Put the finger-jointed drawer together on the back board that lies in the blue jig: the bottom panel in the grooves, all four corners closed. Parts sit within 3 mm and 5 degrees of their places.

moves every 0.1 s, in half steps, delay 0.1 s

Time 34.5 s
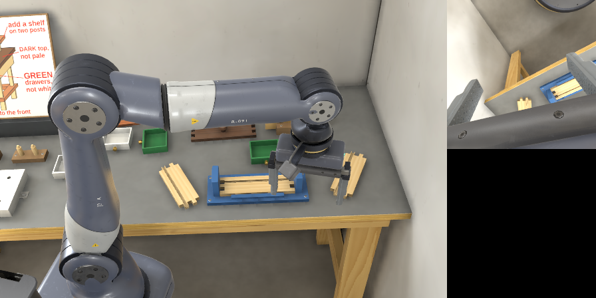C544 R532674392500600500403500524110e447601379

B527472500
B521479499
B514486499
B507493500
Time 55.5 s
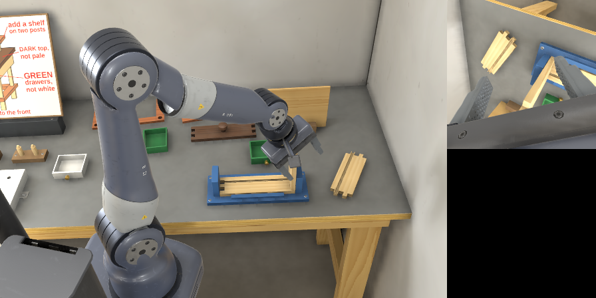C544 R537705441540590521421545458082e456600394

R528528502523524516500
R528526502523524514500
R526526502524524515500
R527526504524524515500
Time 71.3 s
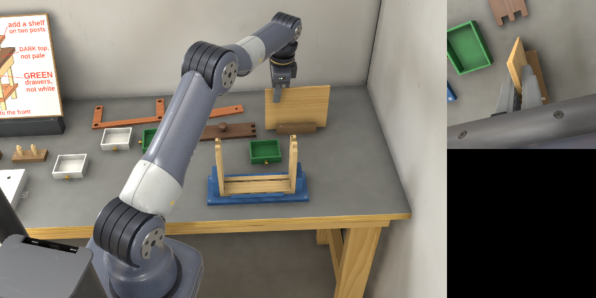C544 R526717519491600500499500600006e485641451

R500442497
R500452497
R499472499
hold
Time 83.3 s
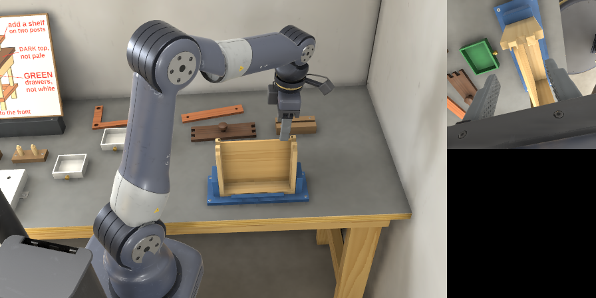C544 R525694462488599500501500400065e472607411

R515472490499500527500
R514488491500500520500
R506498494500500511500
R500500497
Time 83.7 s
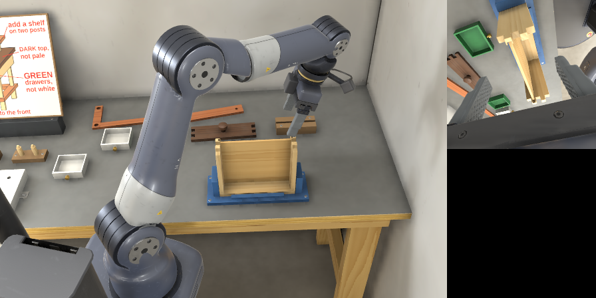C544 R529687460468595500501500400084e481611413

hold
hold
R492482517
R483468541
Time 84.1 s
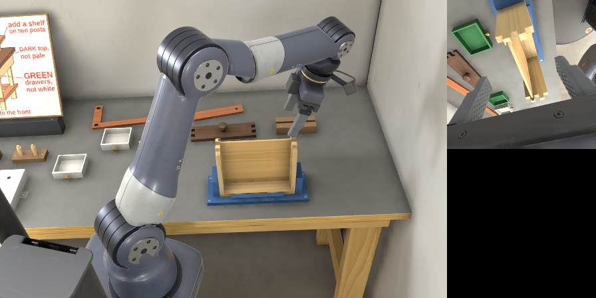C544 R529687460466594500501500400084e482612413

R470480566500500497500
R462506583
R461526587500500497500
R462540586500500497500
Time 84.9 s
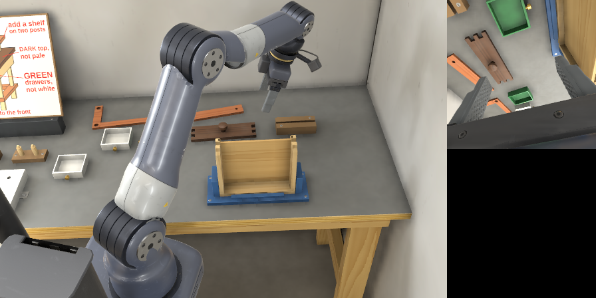C544 R515696493470595499501500400084e480619430

R472574564500498497500
R472576561501500496500
R473580557501500496500
R477580553
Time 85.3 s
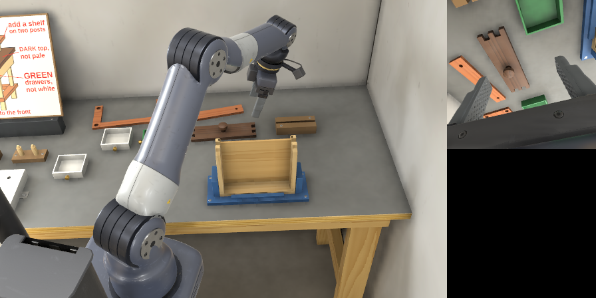C544 R508713508472596499502499400084e481628441

R480584547501500496500
R482586539
R489570523
R495552509
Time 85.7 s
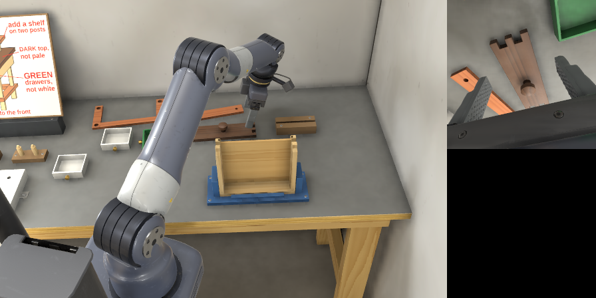C544 R504732518474597499502499400084e481639452

R499528501
hold
hold
hold
R500498497
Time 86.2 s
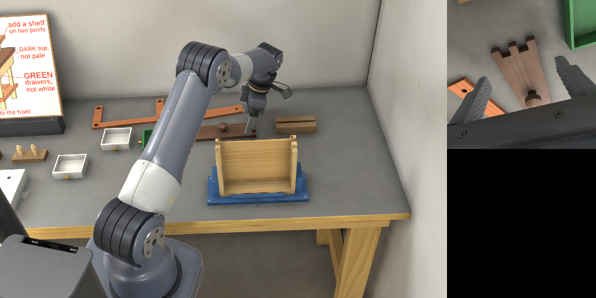C544 R504738519474597499502500400084e482643454

hold
R499502499501500496500
R496510499500498489500
R489518500501498482500
R483522500502498474500
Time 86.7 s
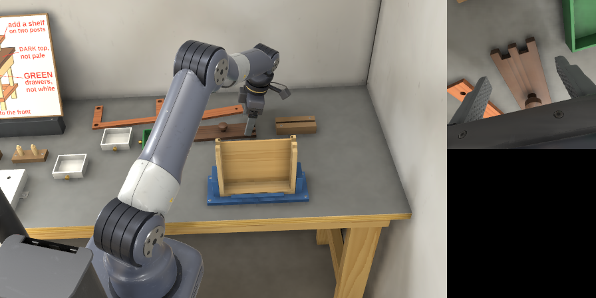C544 R504739519480598499503500400084e481642454

R482522499502498474500
R486518500499498477500
R492516500500498483500
R496520499501498490500
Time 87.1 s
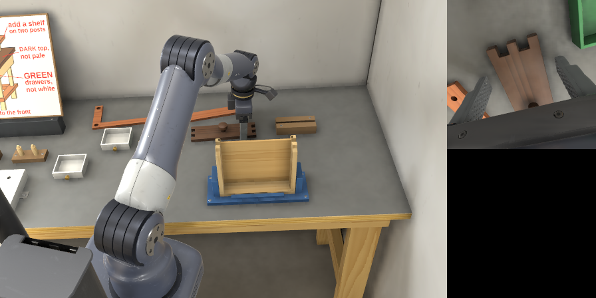C544 R500744519497600499504500400084e474639455

R500516497
hold
hold
R500498497500500500460
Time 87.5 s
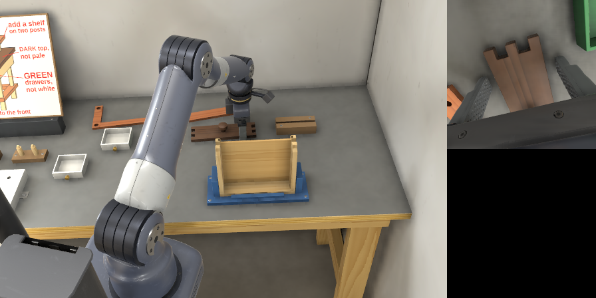C544 R500747519500600500505500400084e473639456

R499498499500500500460
R499498499500500500460
R500498497500500500460
R501498499500500500460
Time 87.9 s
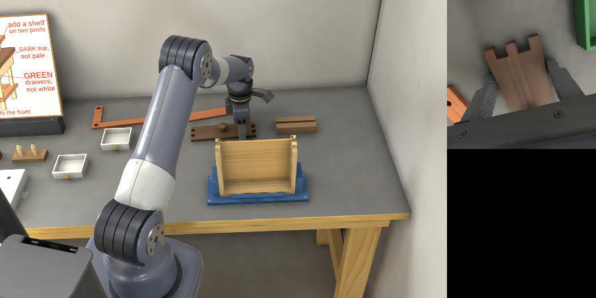C544 R500747519500600500505500400060e473639456

R501498499500500500490
R499498499500500500490
R500498497500500500490
hold
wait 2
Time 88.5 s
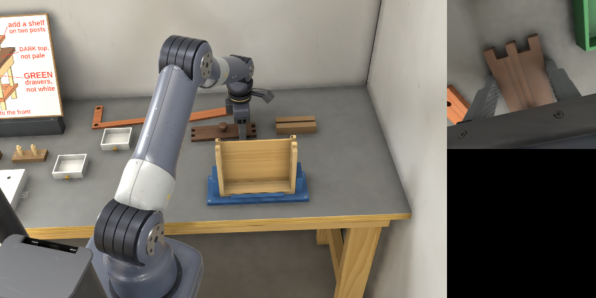C544 R500747519500600500505500400059e473639456

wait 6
R500468500
R500438497500504500500
R500428492501516501500
R498432484501526501500
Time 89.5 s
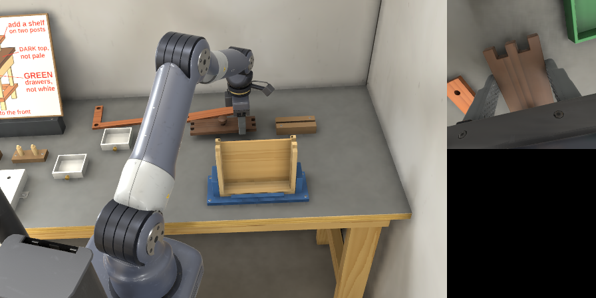C544 R500739519500600500502500400059e472636454

R498442484501534501500
R498456484500536500500
R500462483500538500500
R500462483503538500500
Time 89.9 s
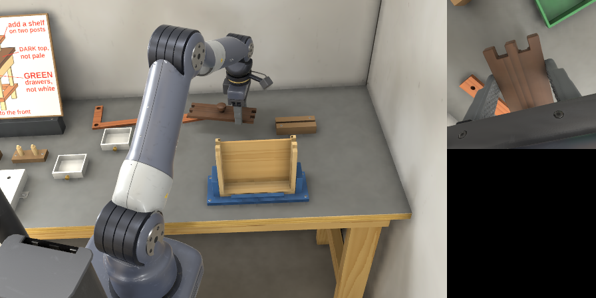C544 R500727516500600501477501403059e470629448

R497462483501538501500
R497464483501536501500
R498464482500536500500
R500464480500538500500
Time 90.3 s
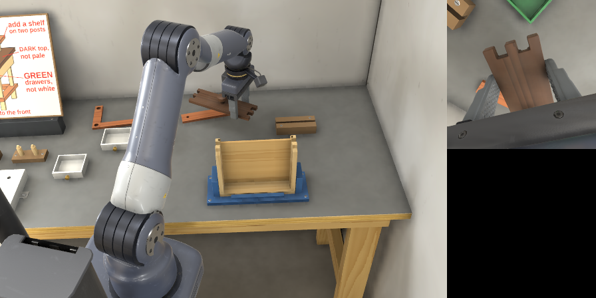C544 R499719512500600502450502413059e468623443

R500464480501538501500
R500464480503536500500
R498464479501538499500
R498464479500538500500
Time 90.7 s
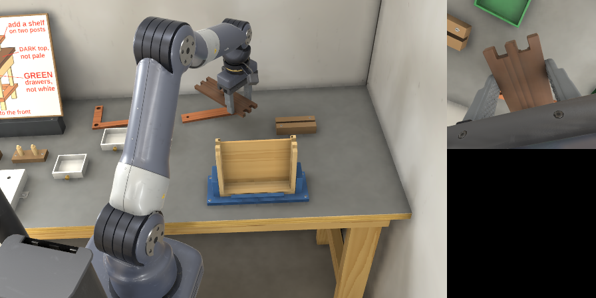C544 R499712508501600503427503432059e467619438

R498466479501536501500
R498466479501536501500
R498466479501538501500
R498466479503538500500
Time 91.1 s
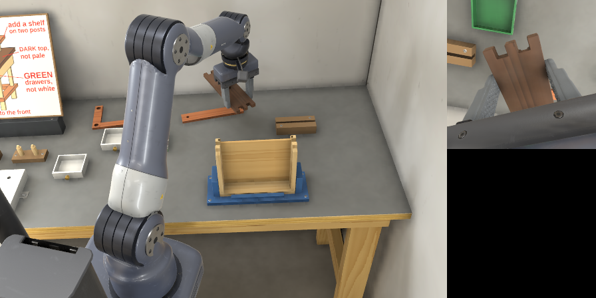C544 R499705504502600503411503455059e465614432

R498466476503536500500
R497466475500538500500
R498468476500538500500
R498468476501536501500
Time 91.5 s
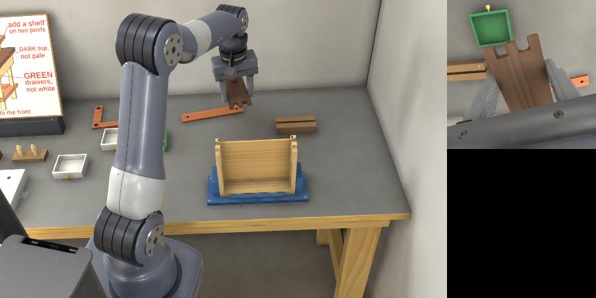C544 R498697499503600504402504483059e462610426

R498468473503536500500
R498470473501538499500
R498470473500538500500
R498472470501538501500
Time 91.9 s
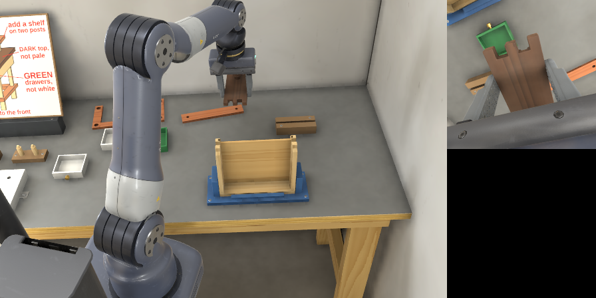C544 R497691493504600504401504512059e460607420

R498472470503536500500
R498472470501536499500
R496474469500538500500
R498476468501538501500
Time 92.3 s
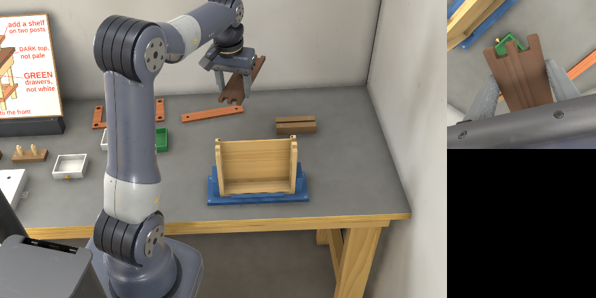C544 R497685487506600503408504540059e457604414

R498478465503538500500
R496482463503538500500
R498484465500536500500
R498486462500536500500
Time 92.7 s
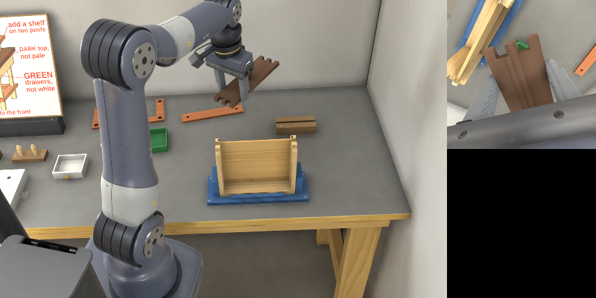C544 R496681479506600503424503565059e454602407

R496492460500538500500
R496496460503538500500
R498500462503538500500
R498504462500536500500
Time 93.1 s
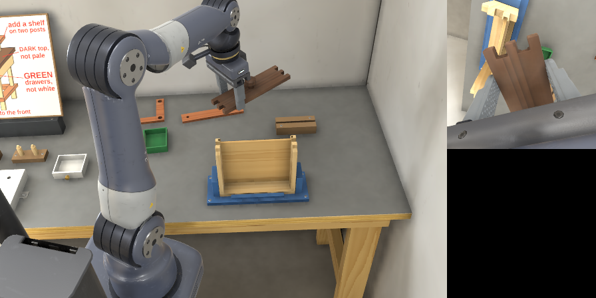C544 R495680471507600503445502584059e451600400

R496512463500536500500
R496518466501536499500
R498522470501538499500
R497528475501538501500
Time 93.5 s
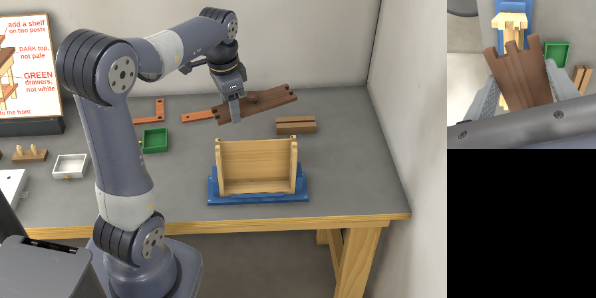C544 R495683463508600501471501596059e448600395

R498538479503536500500
R498550482501534499500
R498554487500520500500
R500554494500508500500
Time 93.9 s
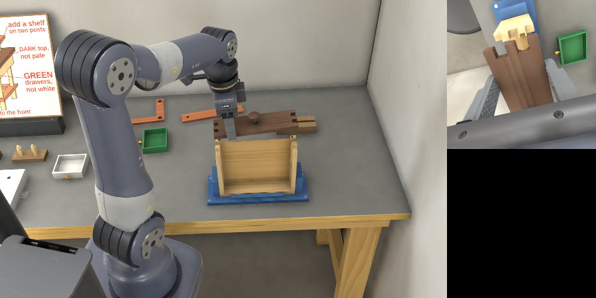C544 R494693459508600500497500600059e448600394

R500532497
R500510500
hold
hold
hold
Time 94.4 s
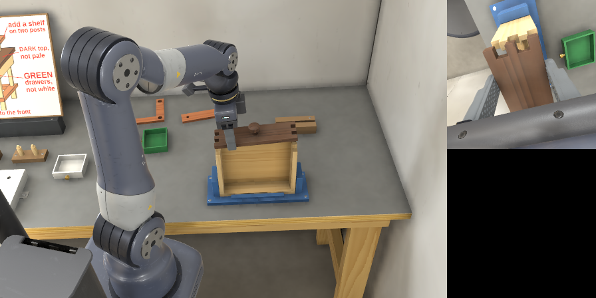C544 R494699459508600500499500600059e450600397

R503502500
R504508501
R503510503
R501508501
R500506500
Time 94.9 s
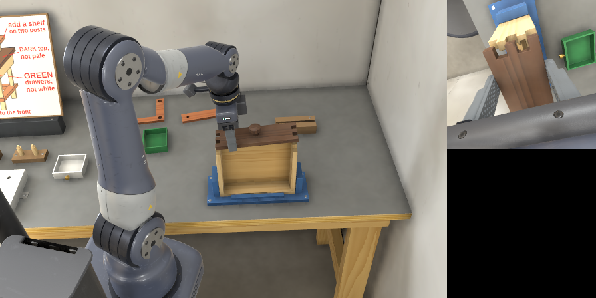C544 R495700459508600500499500600059e451600398

R500506497
R497506497
R496506499
R496506499
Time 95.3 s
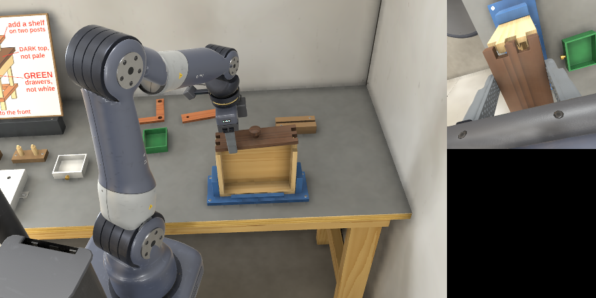C544 R494702459508600500499500600059e451600398

R499504499
R500504500
R501504499
R500504497500500503500
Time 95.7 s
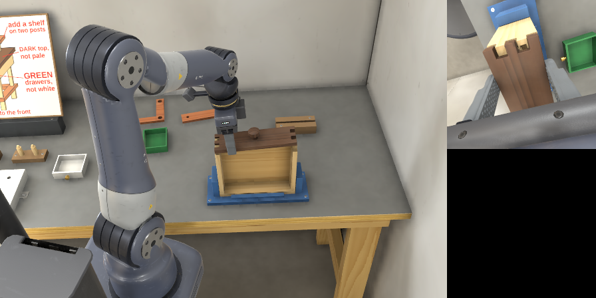C544 R494703459508600500499500600059e451600399

hold
R500500500500500503500
R500500500500500506500
R501502499500500506500
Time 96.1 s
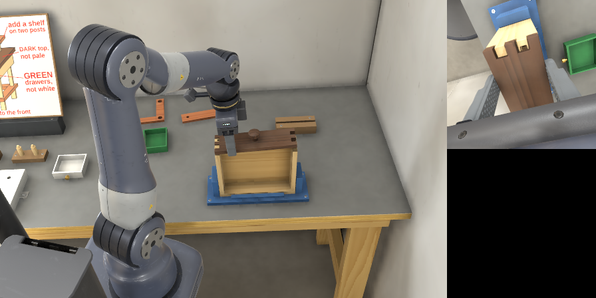C544 R494704459506600500499500600059e452600399

R503502500500500506500
R501502501500500506500
R501504501
R501504499500500503500
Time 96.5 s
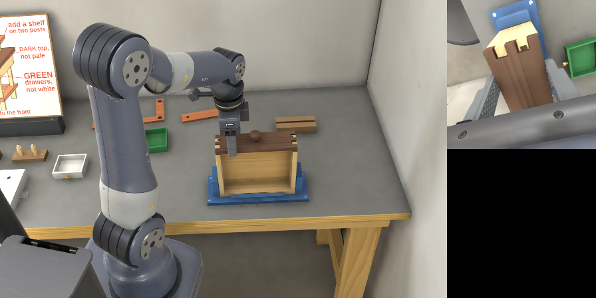C544 R494704459501600500499500600059e453601401

R501504499
hold
hold
R499502499500500503525
hold
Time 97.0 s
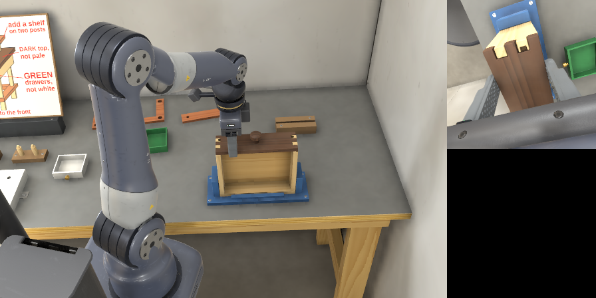C544 R494705459500600500499500600059e454601401

hold
hold
hold
hold
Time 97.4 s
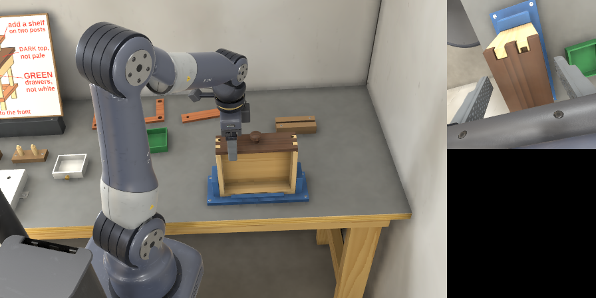C544 R494705459499600500499500600084e454601402

hold
R500500500
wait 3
R496468499500500492500
R487434499501500482500
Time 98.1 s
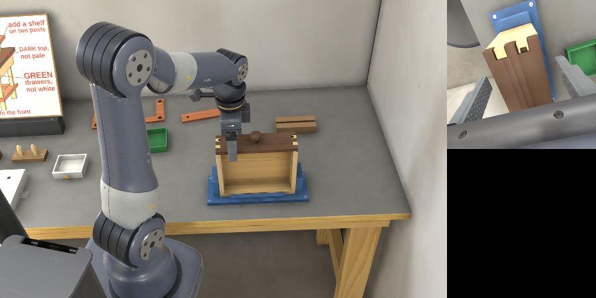C544 R494705459500600500499500600084e454601402

R473414499501500476500
R467410499499500472500
R476420499501502476500
R489438500501502484500
